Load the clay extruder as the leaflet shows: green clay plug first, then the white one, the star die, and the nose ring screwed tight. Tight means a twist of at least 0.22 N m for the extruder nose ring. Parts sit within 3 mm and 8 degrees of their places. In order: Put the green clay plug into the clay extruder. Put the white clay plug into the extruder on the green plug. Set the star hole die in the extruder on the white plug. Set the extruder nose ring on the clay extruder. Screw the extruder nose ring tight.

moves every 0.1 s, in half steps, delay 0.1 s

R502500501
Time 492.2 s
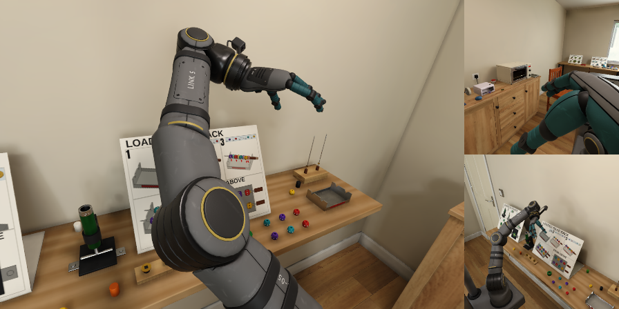C526 R535528360571564530559470425081t513490603i518589604m503590605e496548299

B500503500
B499512500
B498525500
B497537500
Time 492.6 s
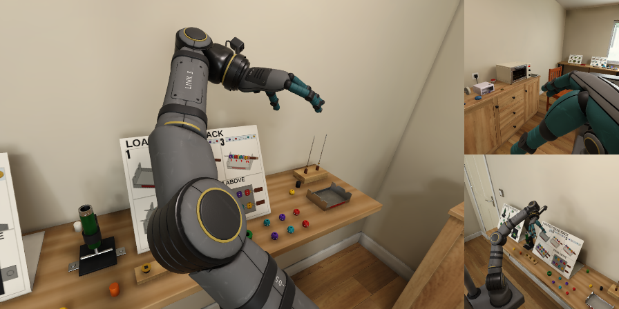C526 R533528359571564530559470425081t513490603i518589604m503590605e494548298

R494498498 B496547500
B495556500
B495562500
B495566500
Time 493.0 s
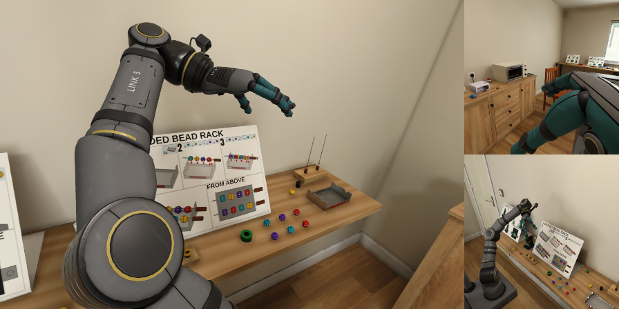C526 R515528347571564530559470425081t513490603i518589604m503590605e479548287

B495567499
B495566499
B495562500
B495556500
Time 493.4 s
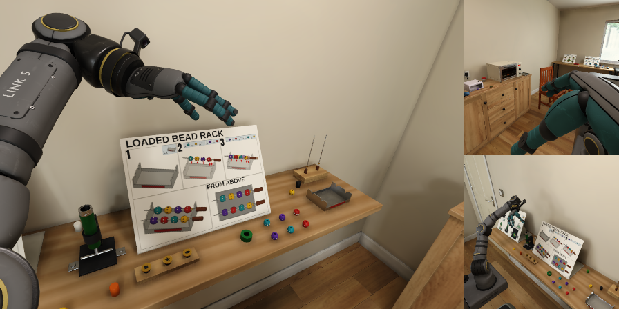C526 R492527332571564530559470425081t513490603i518589604m503590605e456548272

B496548500
B497538500
B498526500
B499513500
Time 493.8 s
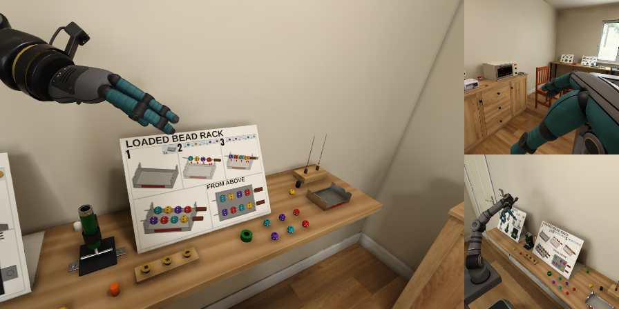C526 R476527322571564530559470425081t513490603i518589604m503590605e439548261

hold
hold
hold
hold
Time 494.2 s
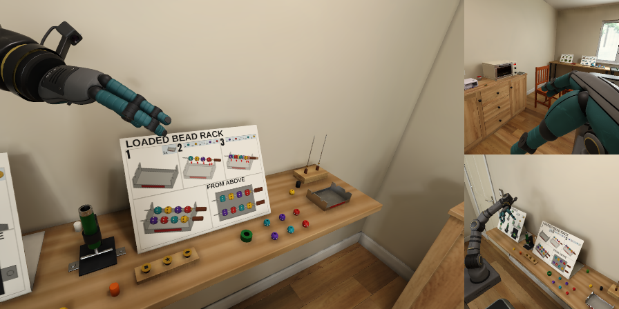C526 R475528321571564530559470425081t513490603i518589604m503590605e436548259

hold
Ri499500500m500492500
Ri497500500m500471494
Ri496500500m501454476
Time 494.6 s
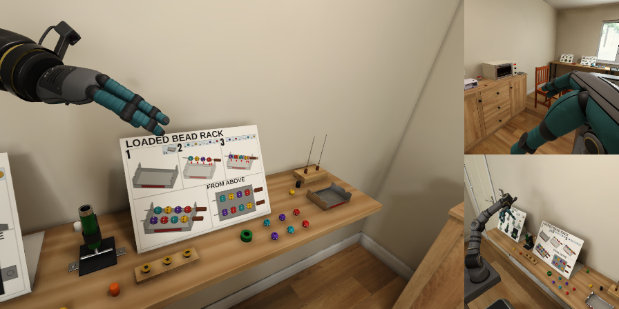C526 R475527321571564530559470425081t513490603i517589604m503584605e436548259

Ri496500500m502459464
Rm503478468
hold
Rm500498493
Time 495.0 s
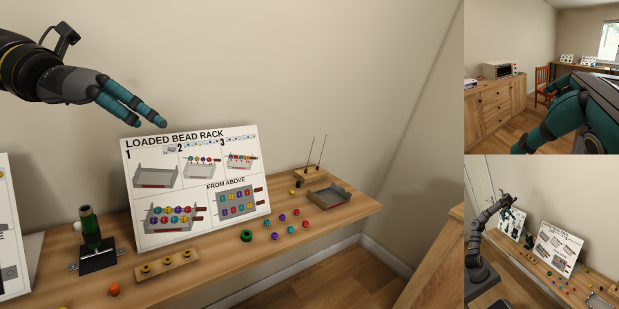C526 R475527321571564530559470425061t513490603i513589604m505537569e436548259

Rm500500495
R506504508499496502500t500503501i500492501m500500497
R516514527499486504500t500509501i500486501
R530528550498472506500t500511501i500485501
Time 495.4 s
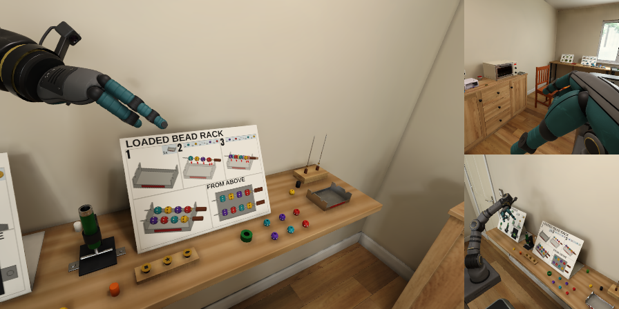C526 R475528321570564531560471425056t513491604i513583605m505537563e436548259

R544544576497454509500t500512500i500487500
R550556595496442511500t500511500i500487500
R555566605496432513500t500512500i500493500
R557570608496428513500t500512500i500495500
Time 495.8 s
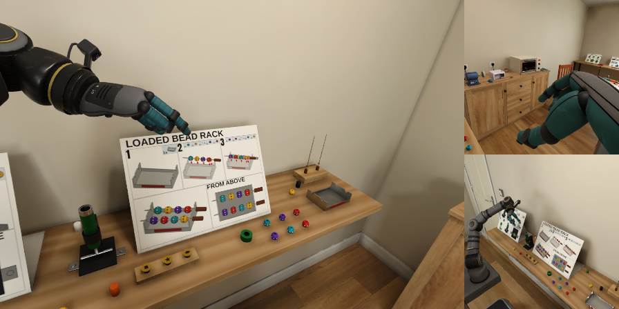C526 R482535334557568545578472443032t513506605i513566605m505537563e437546256

R559576606496424513500t500501500
R560578604494420513500t500507499i501489498m500500498
R561582601492418512500t500501500i500498500m500500499
R559582596492418512500t500504500m500500501
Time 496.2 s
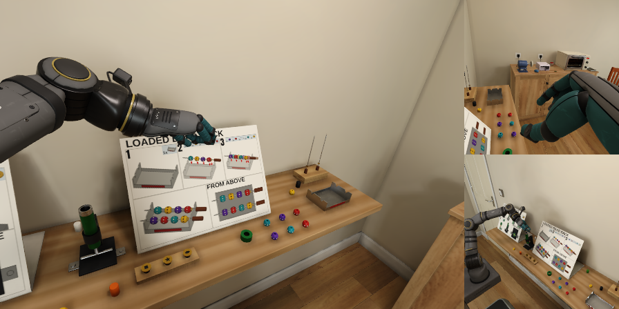C526 R490548352529574561596478482020t513514604i513558604m505537562e444540250

R557584587492418510500t500508499i500495499m499500500
R556586580492416510500t500502500i500502500m499500500
R554586571493416508500m500500501
R552588564493416508500m500500501
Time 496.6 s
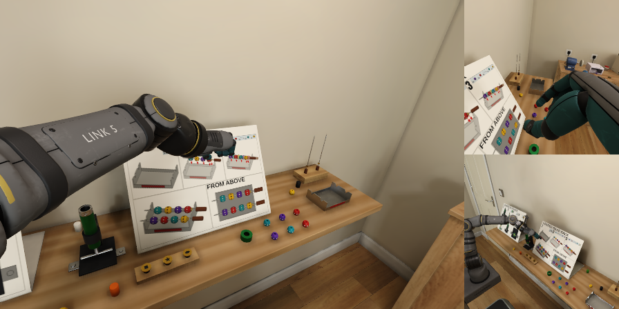C526 R498562366494578562594484529016t513519604i513559605m505536562e460530250

R549588554494416506500
R548588546493416508500
R545588536494416506500
R544588525496418507500
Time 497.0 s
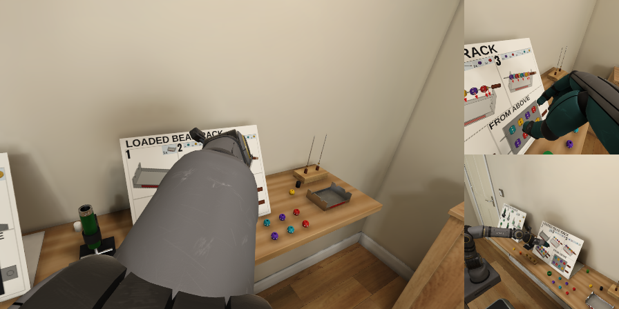C526 R505577375464580548571490570019t513517604i513562605m505536563e495528255

R544588515496418507500
R540588505493418508500
R537590496492418510500
R532588487492422510500
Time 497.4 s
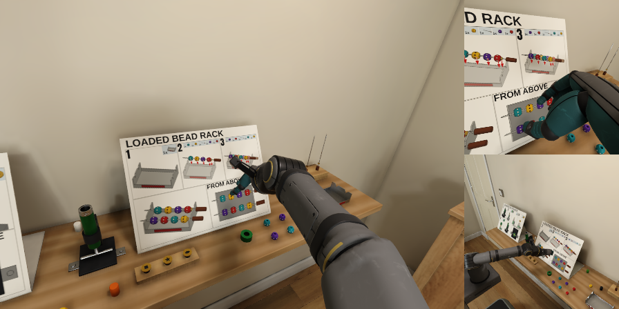C526 R512592376442579519526496596019t513517604i513562605m505536563e536559263

R523578482493432508500
R516560482496446505500
R508536488497466503500
hold
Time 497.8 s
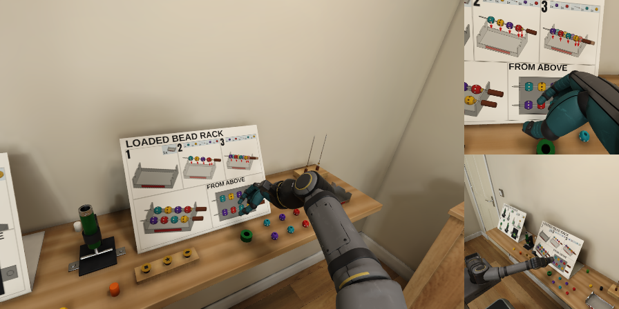C526 R515603373436577497495499600019t513517604i513562605m505536563e541573270

R499504497
hold
hold
hold
hold
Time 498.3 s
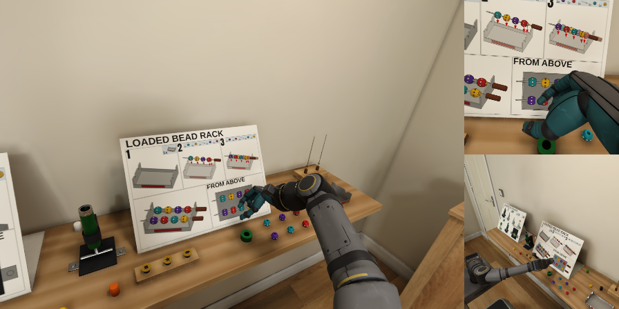C526 R515604372436577494490500600019t513517604i513562605m505536563e541576272

hold
hold
R497498501
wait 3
B500499500
B502492500
B504481500
B507468500
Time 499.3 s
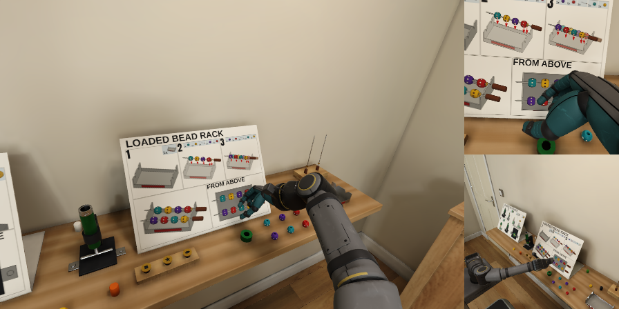C526 R516603372436577494490500600019t513517604i513562605m505536563e541576272

B510457499
B512447499
B513441499
B514436500
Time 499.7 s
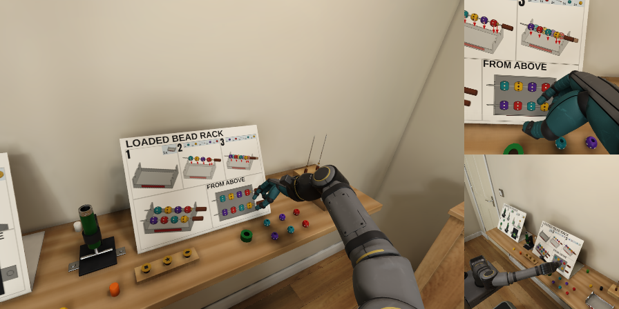C526 R529604384436577494491500600019t513517604i513562605m505536563e554576284

B514434500
B514435499
B513439499
B512444499
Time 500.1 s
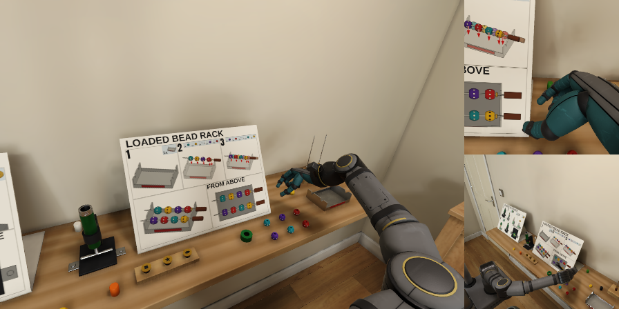C526 R550604402436577494491500600019t513517604i513562605m505536563e575576301

B510452500
B508463500
R496498499 B506475500
B503487500
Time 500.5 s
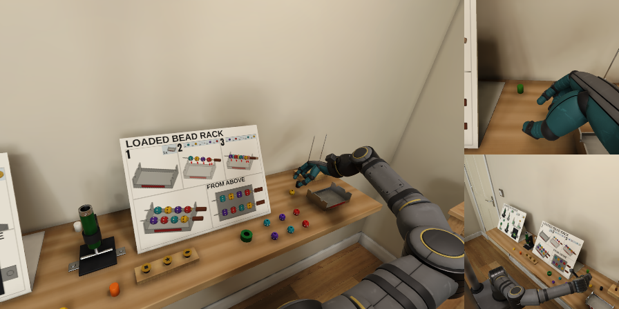C526 R566604416436577494491500600019t513517604i513562605m505536563e591576315

hold
hold
hold
hold
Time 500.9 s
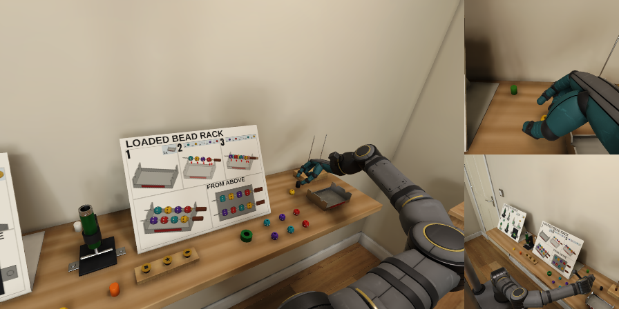C526 R568604418436577494491500600019t513517604i513562605m505536563e593576317

R486510518500502500500
R467522536500504500500
R446540560500508500500
R433552577500510500500
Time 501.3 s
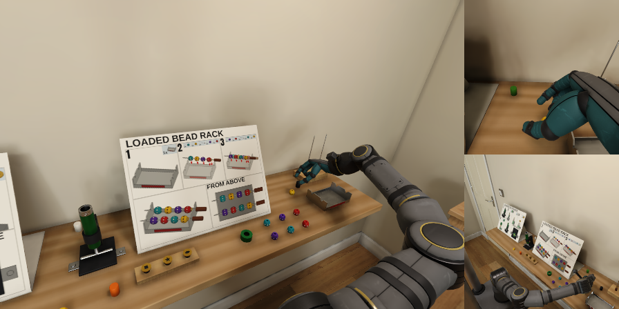C526 R567605420436577495492500600019t513517604i513562605m505536563e592576319

R423558586500512500500
R421558586500514500500
R431552574500512500500
R447540558503510499500
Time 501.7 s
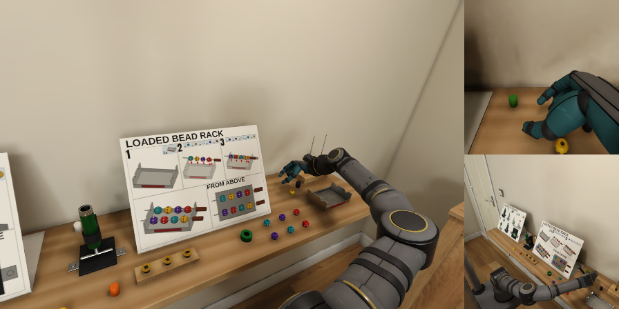C526 R555614433436576498497501600019t513517604i513562605m505536563e586579330

R467524536
hold
R496504505500502500500
hold
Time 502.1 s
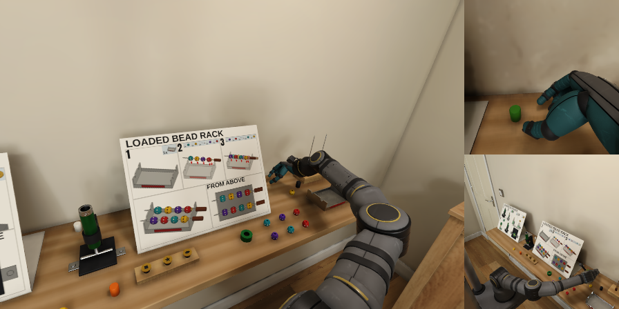C526 R548619440436577501501500600019t513517604i513562605m505536563e582581335

hold
hold
R485504501t500502500
R472510503t500506499i500496499m500500499e497504501
R459518503t500502500i500499500e496506505
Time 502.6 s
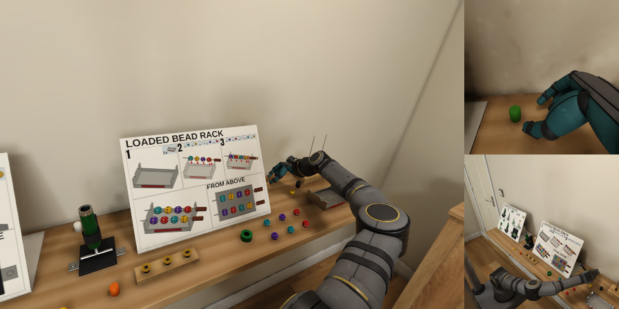C526 R548620441436576501502500600019t513517604i513562605m505536563e582581336

R457524503t500502500e496508505
R463524503t500505499i500496500m500500499
R474522502t500502500i500497500m500500501
R485514501t500503500i500497500
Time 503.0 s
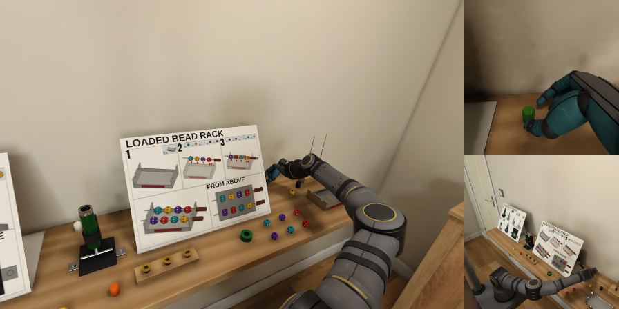C526 R541623441436577501502500600014t513522604i513560605m505536562e581582337

R494506500500502500500t500502501i500497501
Rt500503500
R500500500500500500500t500503500i500496500
Rt500504500i500494500
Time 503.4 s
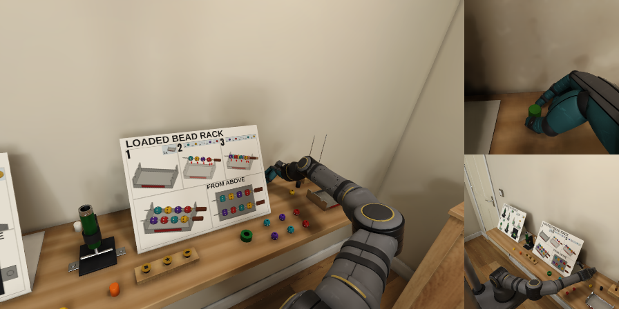C526 R539625441436576502503500600009t513525604i513556606m505536563e581582337

Ri500494500
Rt500502499i500496498m500500499
R498496499t500506498i501493497m500500498
R500476494t501511496i502490496m500500497
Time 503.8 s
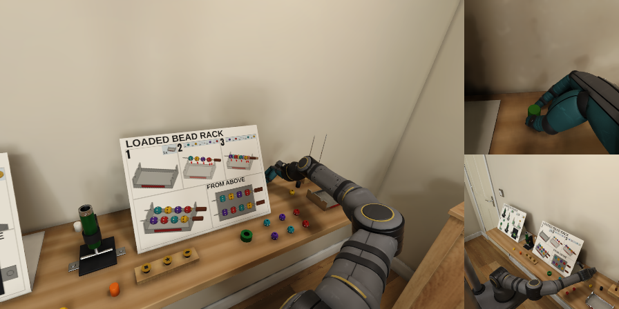C526 R539625441436576501502500600006t513525605i513553605m505536562e581582337

R504450487i501491497
R511420468500498500500t501511497m500500497
R519402449500496500500i501490497
R523394430500492500500m500500497
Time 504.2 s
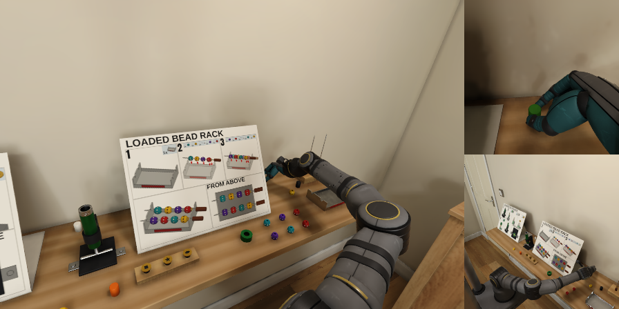C526 R540618439436577501502500600005t513527604i513552605m505537559e582578335

R525394418500492500500e535448427
R517400409500490500500e533452420
R505404403500490500500m500500498e527454418
R480412401498488499500e518454420
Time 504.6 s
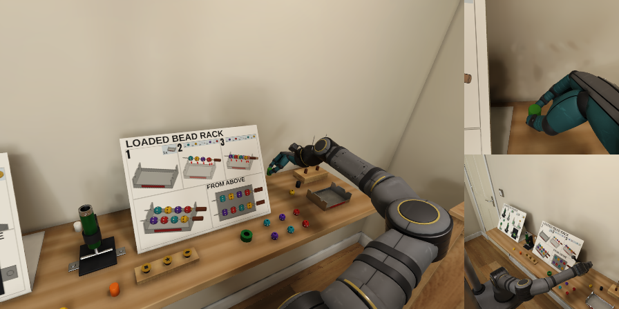C526 R544601427436577499498499600005t513527604i513552605m505537557e587569323

R457422401498488499500m500500498
R430436405498488499500
R411450412498488499500t500510497m500501498
R394462419498488499500
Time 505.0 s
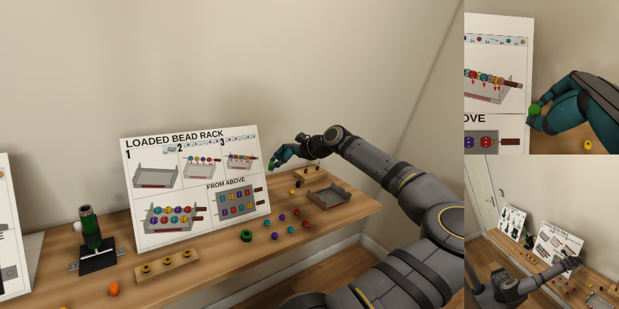C526 R539588410437577496493500600005t513527604i513552605m505537554e590560310

R385472426500488500500
R380480431500488500500
R379486433499490502500e478466482
R378490435499490502500e474466489
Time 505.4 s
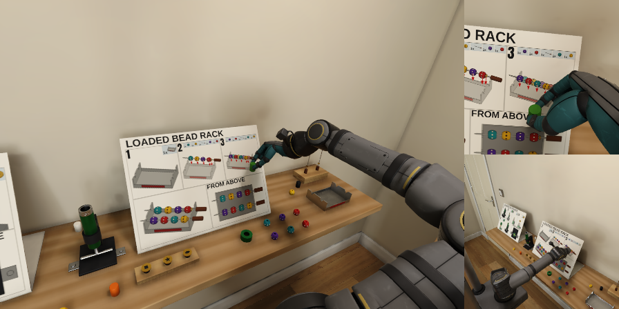C526 R521582397437578492486499599005t512527604i513553605m505538553e587553303

R378492436499492502500e471464492
R378494436500492500500
R378496436500492500500
R378496436499492502500
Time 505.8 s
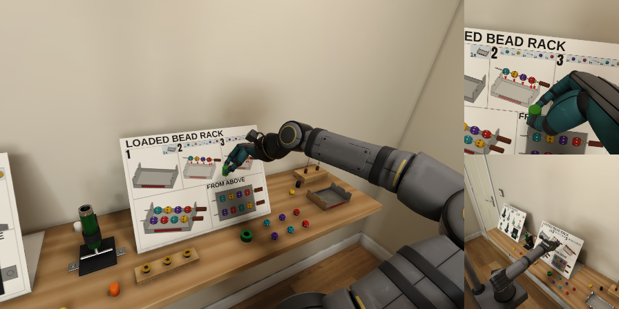C526 R501581386438577489482500598005t512527604i513553605m505538553e582546301

R378498436499492502500
R377498438499492502500
R375498438499492502500
R375500438499492502500
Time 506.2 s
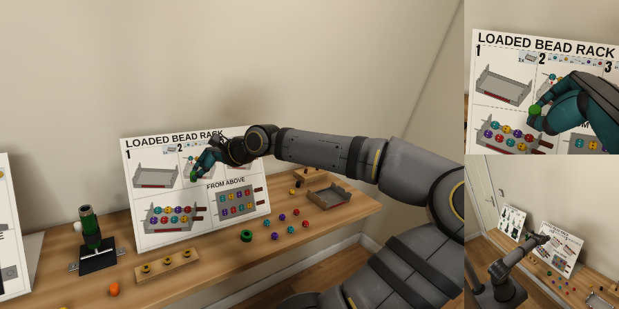C526 R481580375438577486477500597005t512527604i513553605m505538553e573539301

R378500436499492502500
R378500436500492500500
R377500438500492500500
R379502439499492502500
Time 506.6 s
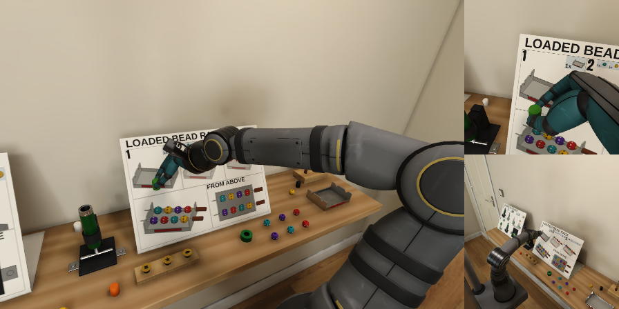C526 R460580364439577483473500596005t512527604i513553605m505538553e560532301

R382502442499494502500
R401502450499494502500
R422500462
R455500477
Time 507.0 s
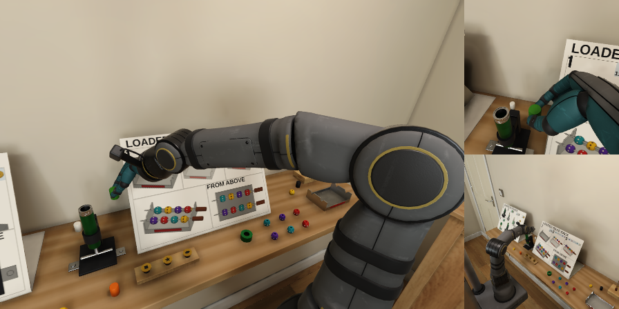C526 R440581354439577480469500595005t512527604i513553605m505538553e544527300

hold
hold
hold
hold
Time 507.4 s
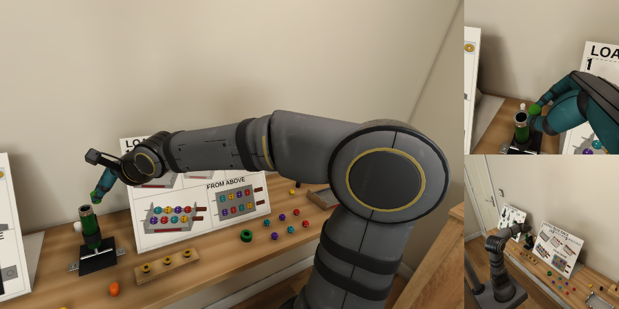C526 R435581350439577480468500595005t512527604i513553605m505538553e540527299

hold
hold
R503500503
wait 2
R501498503
R501498503
hold
Rt502510497
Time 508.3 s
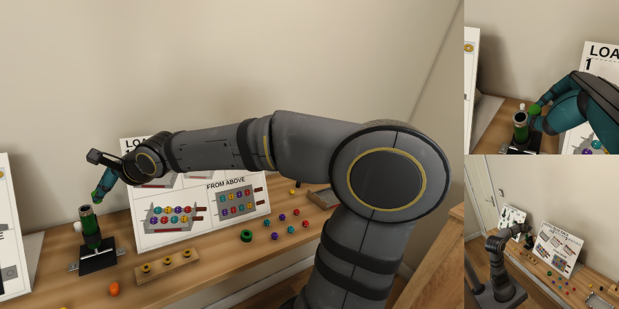C526 R435581351439577480468500595005t512527604i513553605m505538553e540527299

R496502501
R485504499
R473506498
R467508498
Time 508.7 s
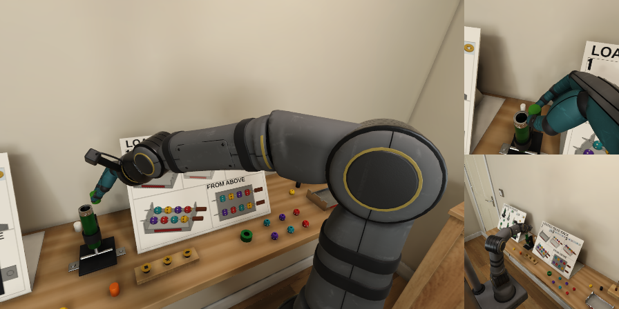C526 R434581351439577480468500595005t513527604i513553605m505538553e539527299

R469510498
R475510498
R484512499
R491512501
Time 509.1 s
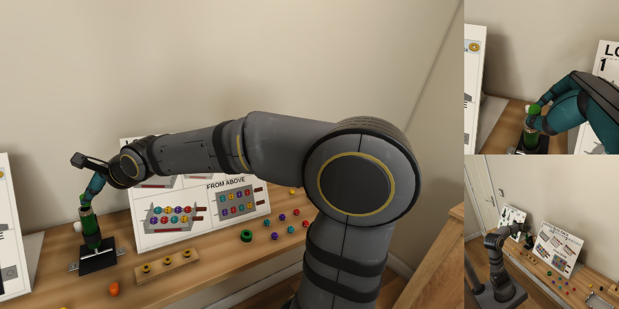C526 R429583350439577480468500595005t513527604i513553605m505538553e533527297

R497514503
R499514502
R501516503
R501516503
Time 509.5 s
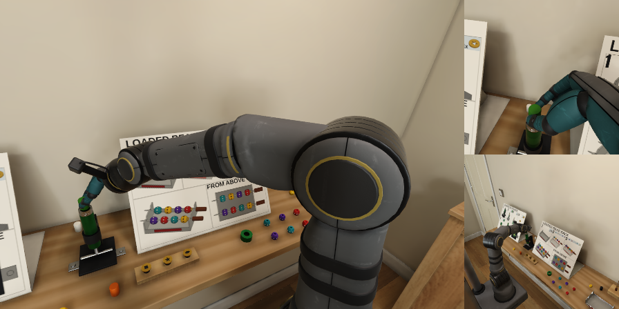C526 R428585350439577480468500595005t513527604i513553605m505538553e530527296

R502512501
R502508501
R501502503
hold
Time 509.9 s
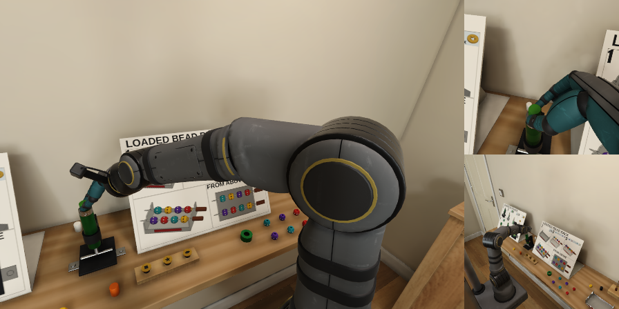C526 R428587350439577480468500595005t513527604i513553605m505538553e529527295

hold
hold
Rt501508498i501493498
Rt500503499i500498499
Rt500499500i500501500
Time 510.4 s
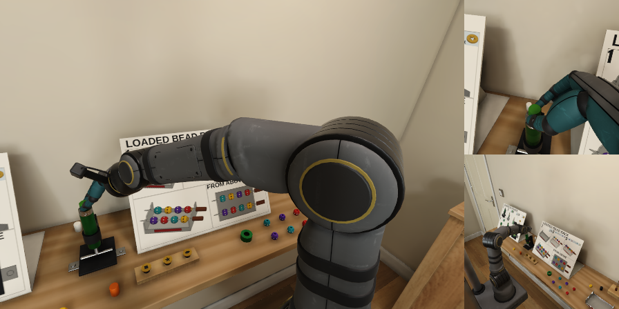C526 R428587350439577480468500595006t513527604i513553605m505538553e529527295

Rt500499500i500501500
Rt500498500i500501500
Rt500498500i500502500
Rt500496500i500504500
